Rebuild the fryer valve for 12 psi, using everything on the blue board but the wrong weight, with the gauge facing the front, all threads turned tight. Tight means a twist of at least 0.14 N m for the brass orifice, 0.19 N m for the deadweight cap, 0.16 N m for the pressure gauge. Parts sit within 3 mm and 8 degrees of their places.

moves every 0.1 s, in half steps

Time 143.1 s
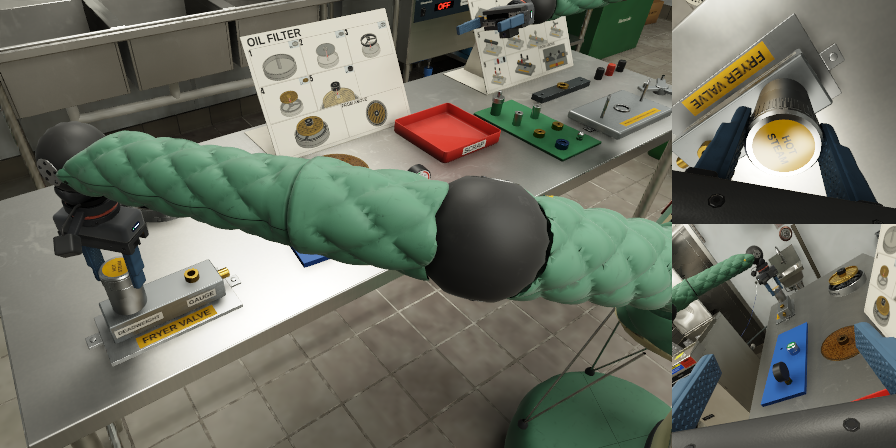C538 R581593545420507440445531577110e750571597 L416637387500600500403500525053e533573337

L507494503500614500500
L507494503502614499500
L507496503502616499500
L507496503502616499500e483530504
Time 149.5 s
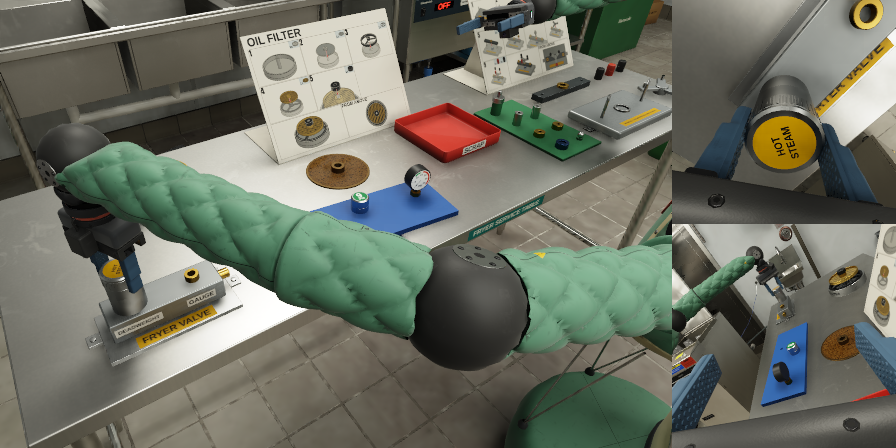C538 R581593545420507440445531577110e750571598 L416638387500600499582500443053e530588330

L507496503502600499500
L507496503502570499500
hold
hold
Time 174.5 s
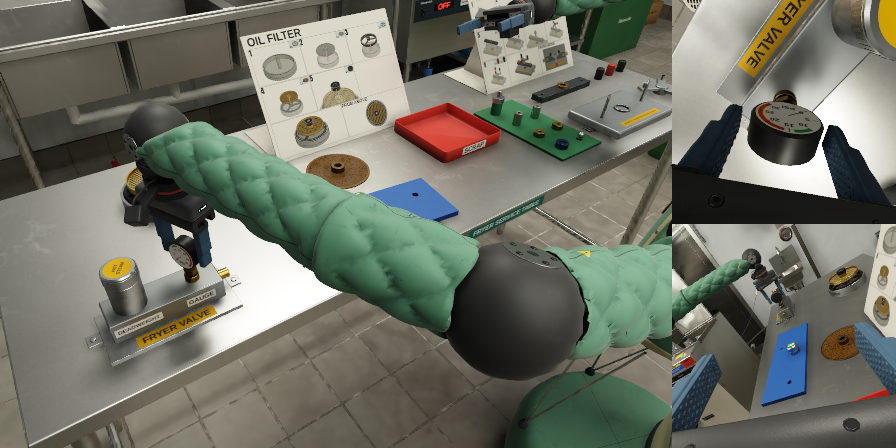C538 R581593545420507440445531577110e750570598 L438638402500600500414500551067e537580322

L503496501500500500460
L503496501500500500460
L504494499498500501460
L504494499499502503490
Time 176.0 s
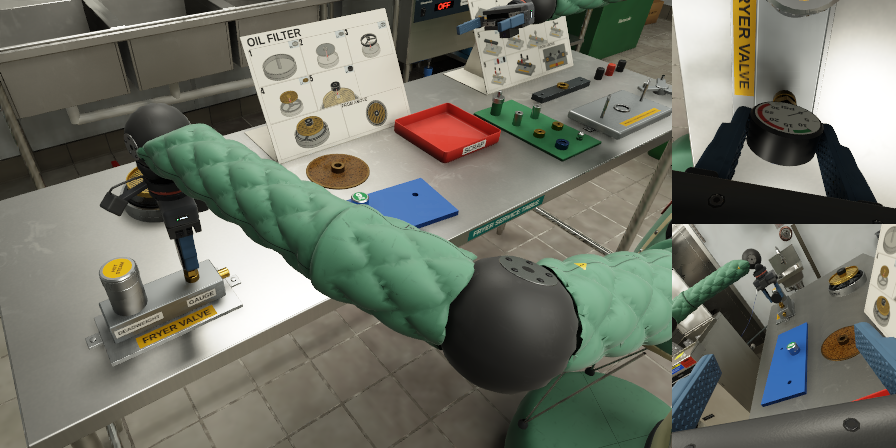C538 R581593545420507440445531577110e750571597 L438638402500600500466500594053e536584321

L503494501500608500500
L503494501500606500500e488516508
L503494501500608500500
L504494502500608500500
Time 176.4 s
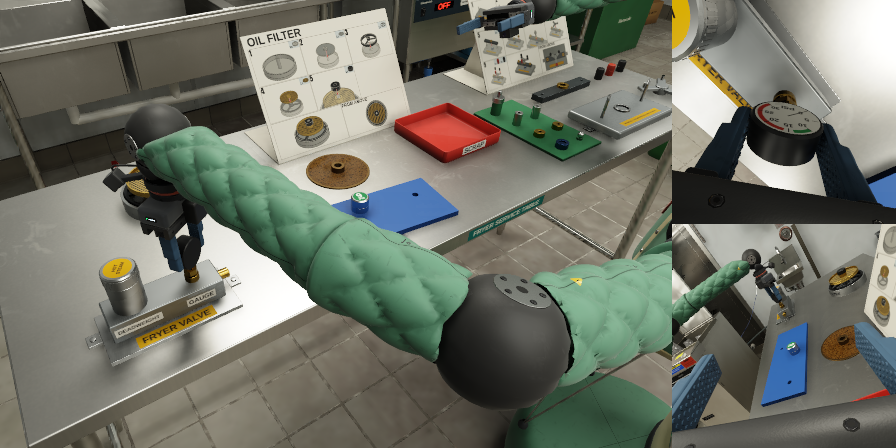C538 R581593545420507440445531577110e750570598 L438638402500600500543500590053e535588319

L504494502500608500500e489512512
L504494502502608499500
L504494502502608499500
L505494504500610500500e489508512
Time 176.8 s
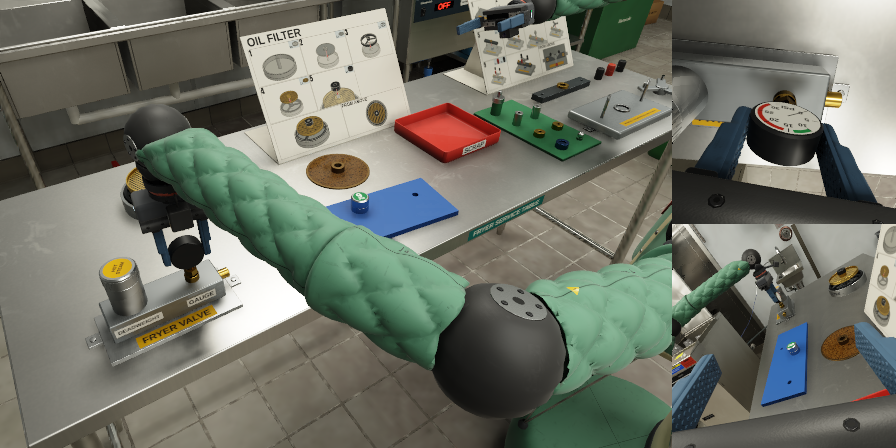C538 R581593545420507440445531577110e750571597 L438638401500600500594500535053e535590319

L505494504500610500500
L505494504502610499500e487512514
L505494504502608499500
L505494504500608500500
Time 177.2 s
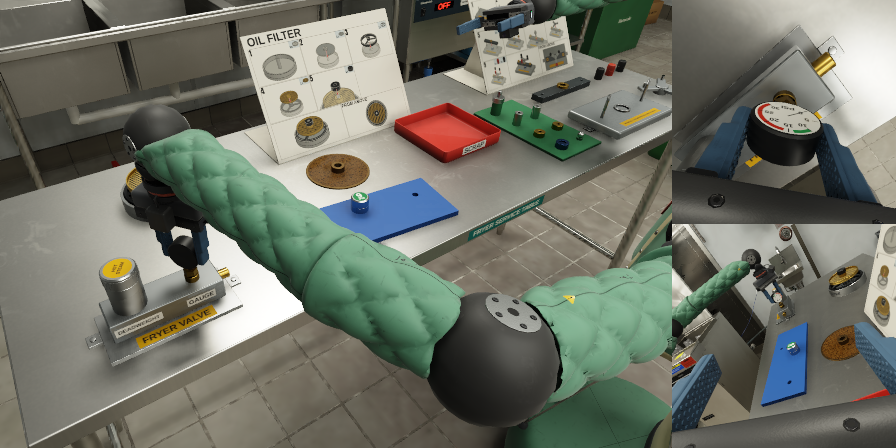C538 R581593545420507440445531577110e750571597 L438638401500600500590500457053e534592318

L508494504499608498500e487512514
L508494504499608498500
L508494504499608498500
L508494504499610498500
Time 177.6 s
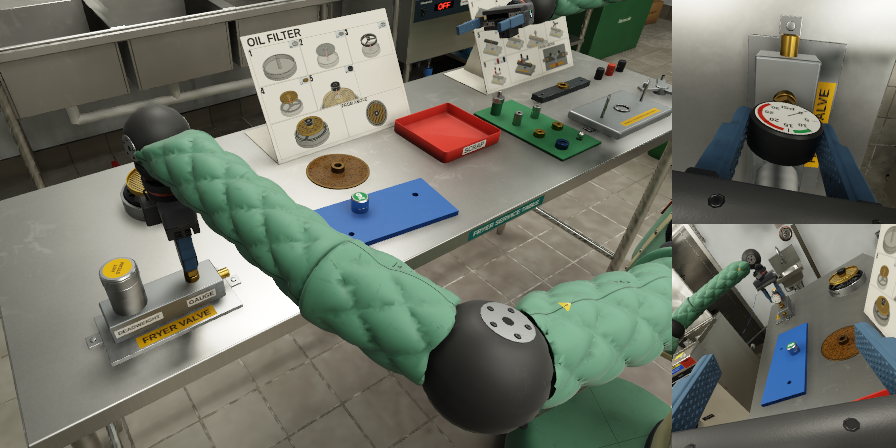C538 R581593545420507440445531577110e750571598 L438638402500600500534500406053e533594318

L508494502499608498500e489508515
L508494502499608498500
L508494502499602498514
L508494502499566498500
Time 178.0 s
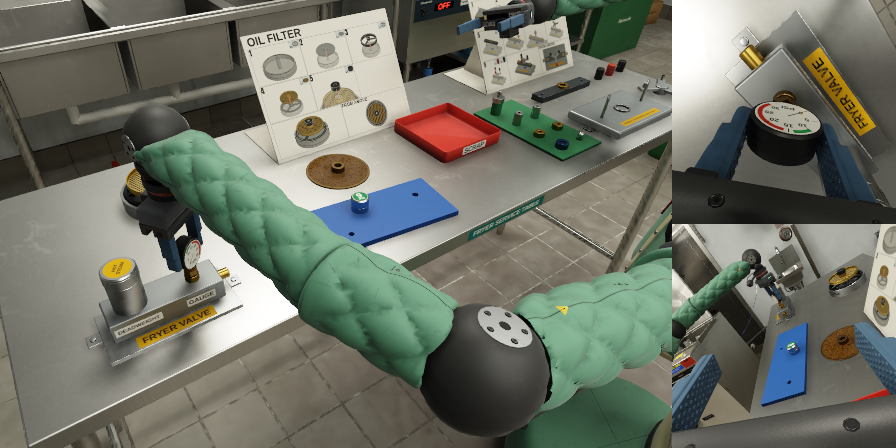C538 R581593545420507440445531577110e750571597 L438638402500600500459500409053e533596318

hold
hold
L503498501500492500500
L500500500500456500500e492502513
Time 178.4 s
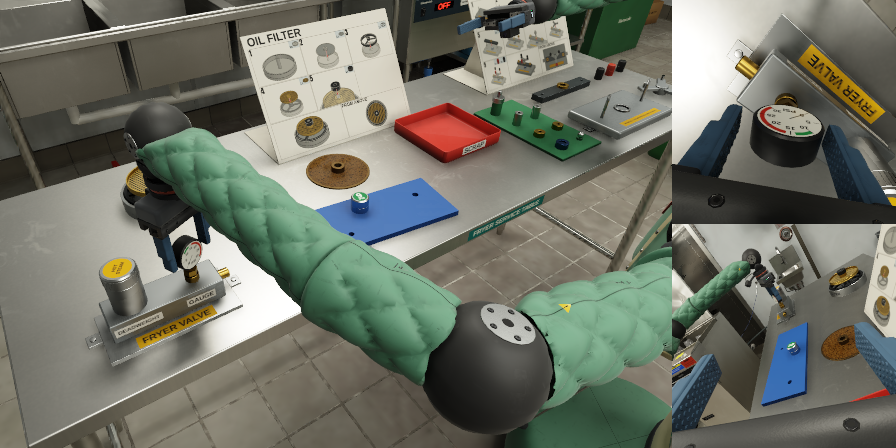C538 R582593545420507440445531577110e750571598 L439638402500600500451500413067e533596318

L502498499500418500500
L503496501500396500500
L504494499500392500500e495492513
L504494499500392500500
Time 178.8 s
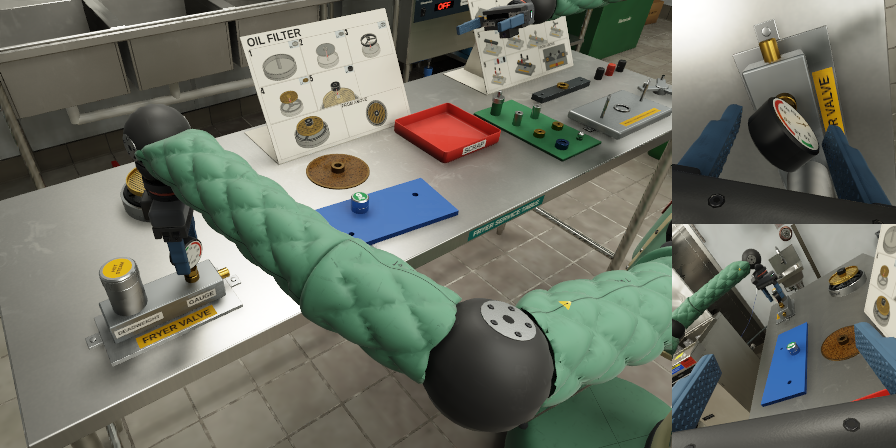C538 R581593545420507440445531577110e750571598 L438638402500600500507500400067e533595318

L503496501500394500500
L501496502500390500500e494490516
L503496501500390500500
L504496499500392500500
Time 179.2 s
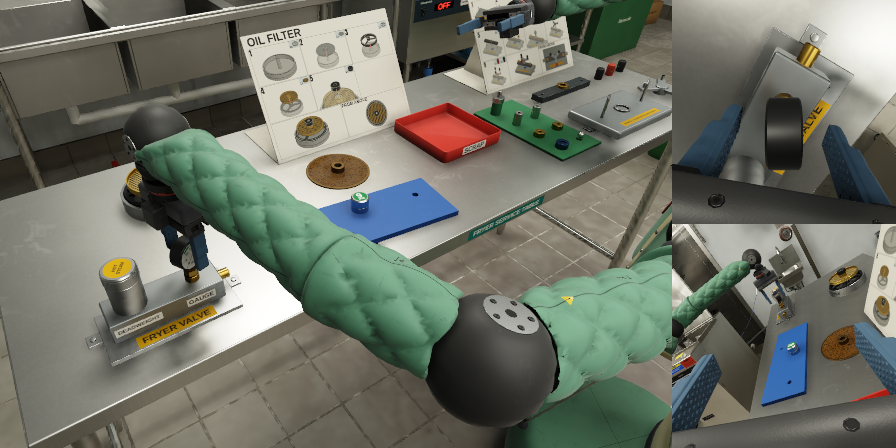C538 R581593545420507440445531577110e750571598 L438639402500600500582500442067e534593319

L504494499498394501500e494488516
L503496501500392500500
L503496501500392500500e494490516
L503494501500394500500
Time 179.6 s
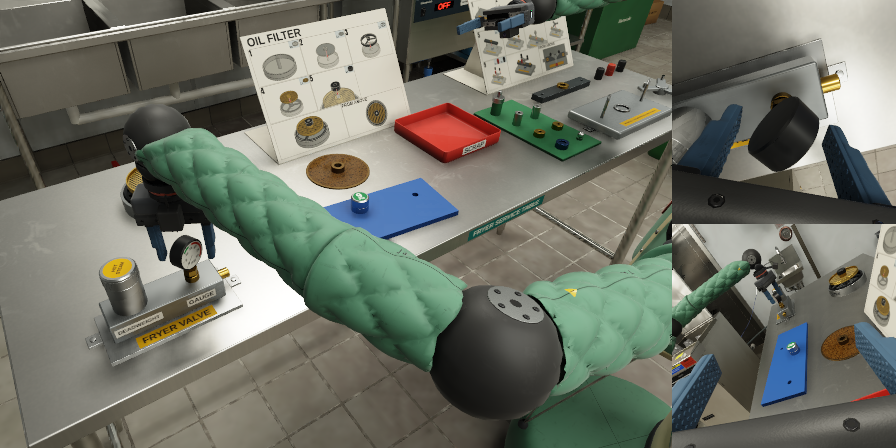C538 R581593545420507440445531577110e750571598 L438638402500600500599500516067e534591319

L503496501500392500500e496490515
L504496499500392500500
L504496499498394501500e496488515
L503494501498392501500
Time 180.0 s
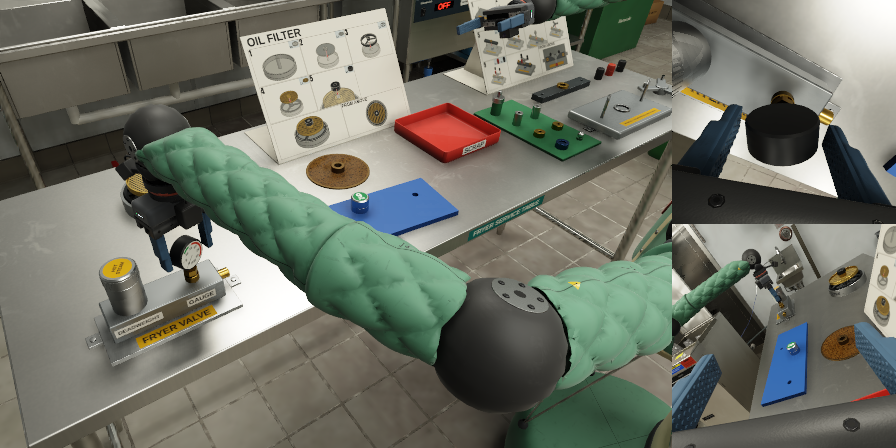C538 R581593545420507440445531577110e750570598 L438638402500600500559500581067e535588319

L503496501500390500500
L503494501500392500500e497486517
L503494501500392500500
L503496498500392500500e495488518
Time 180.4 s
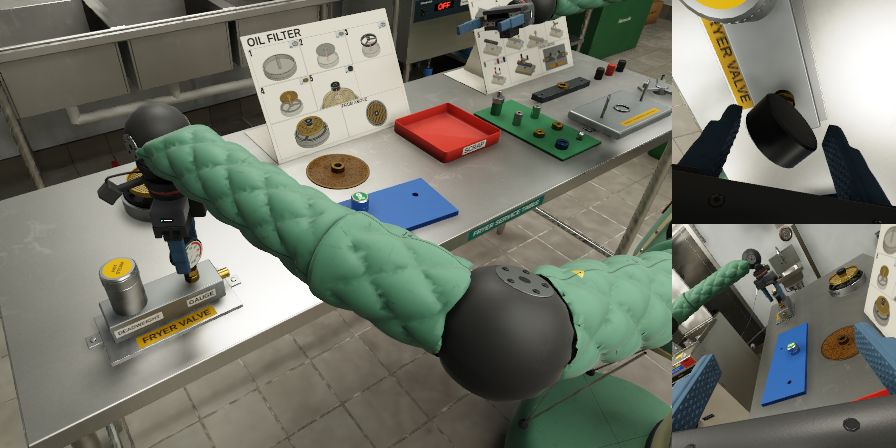C538 R581593545420507440445531577110e750570598 L438638402500600500483500599067e536585320

L504496499498394501500
L504496499498394501500
L504494502500398500500e496482519
L503496501500436500500
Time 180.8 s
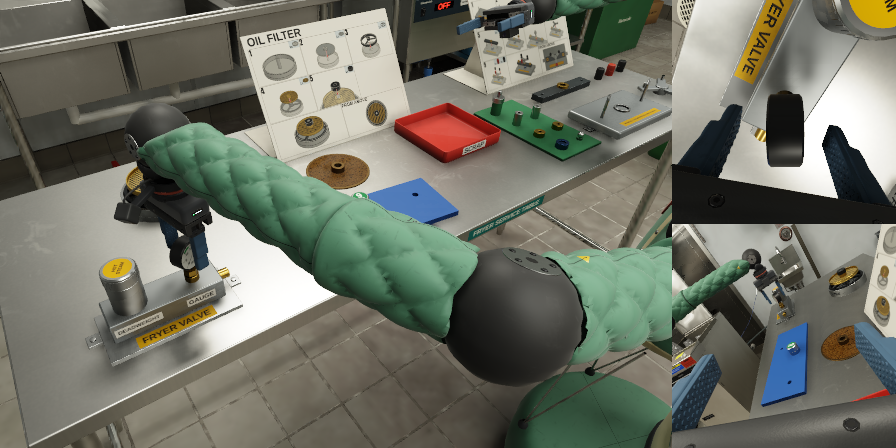C538 R581593545420507440445531577110e750571598 L438638402500600500420500560067e537581321

L502496499500476500500
hold
L504496499500500500460
L504496499500500500460
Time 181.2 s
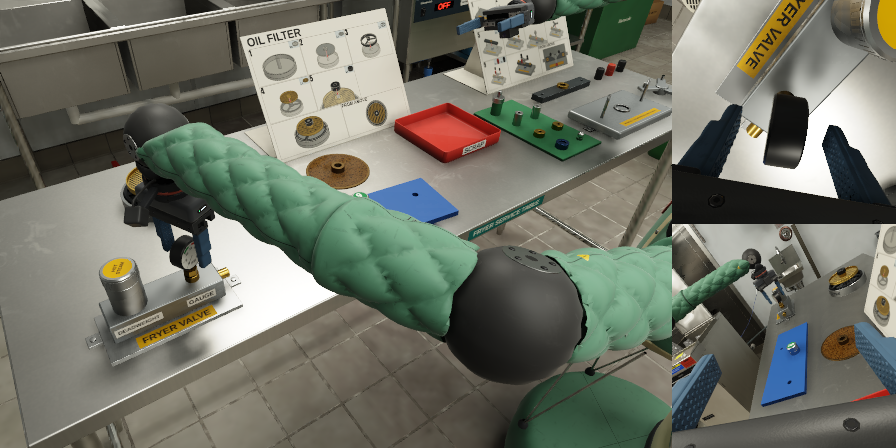C538 R581593545420507440445531577110e750570598 L438638402500600500414500551067e537581322

L503496501500500500460
L503496501500500500460
L503496501500500500473
L504496499
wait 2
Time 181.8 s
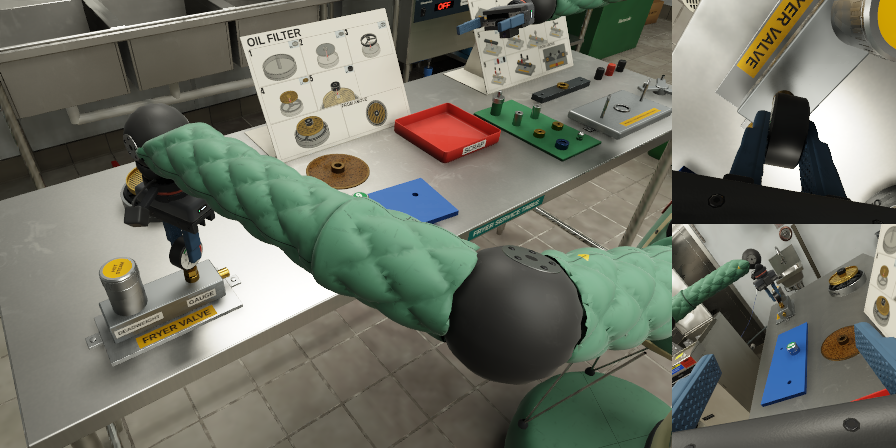C538 R581593545420507440445531577110e750570598 L438638402500600500414500551023e537581322

L504496499500544500500
L504496499500588500500e488516508
L504496499500606500500
L503496501500608500500
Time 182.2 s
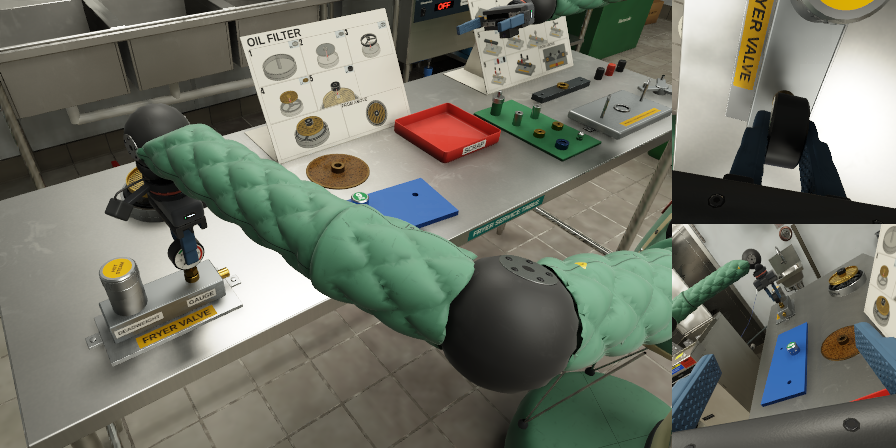C538 R581593545420507440445531577110e750570598 L438638402500600500448500586023e536584321

L503496501500608500500e488514511
L503496501500608500500
L503496501500610500500e488518508
L504496502500608500500
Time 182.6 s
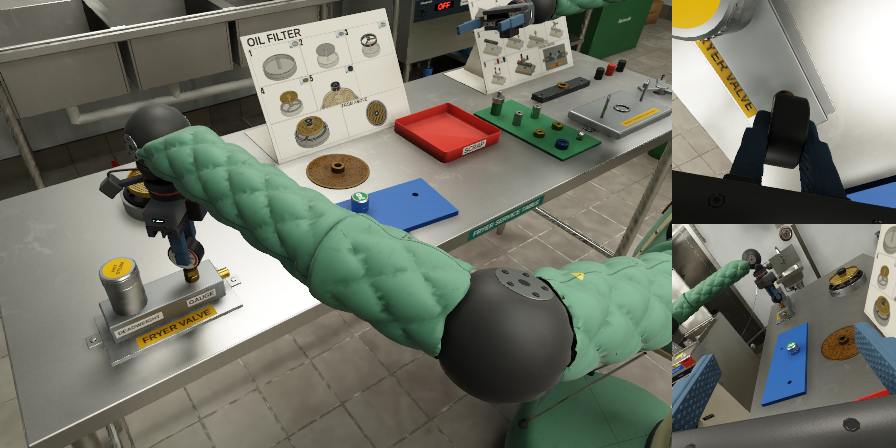C538 R581593545420507440445531577110e750570598 L438638402500600500524500597023e535587320

L504496502500610500500
L504496502500608500500e488514511
L504496502500610500500
L504496502500606500500
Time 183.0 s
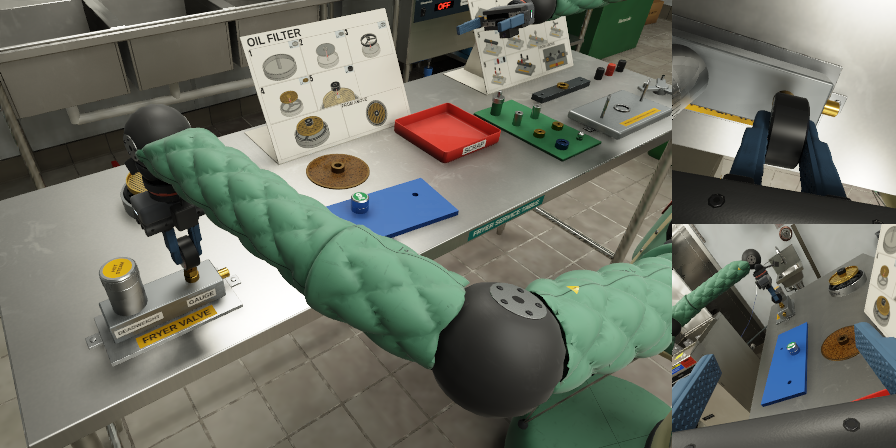C538 R581593545420507440445531577110e750571598 L438638402500600500586500552023e535590319

L505496504500610500500e489510512
L505496504500610500500
L505496504500608500500
L505496504500606500500e489510512
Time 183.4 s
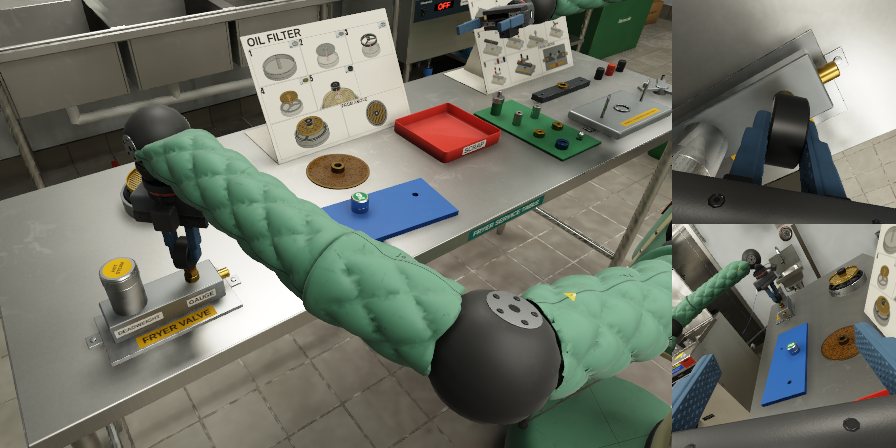C538 R581593545420507440445531577110e750571598 L438638401500600500597500475023e534592319

L507496503500608500500
L507496503500610500500
L507496503500608500500e489508512
L508496504500610500500
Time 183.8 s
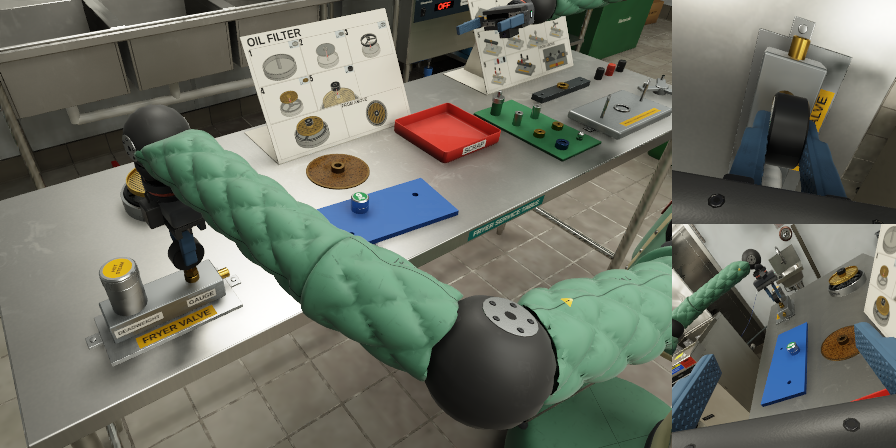C538 R581593545420507440445531577110e750571597 L438638402500600500560500420023e534594318

L508496504500608500500e489510512
L507496503499608498500e490508514
L507496503499608498500
L508496502500602500540
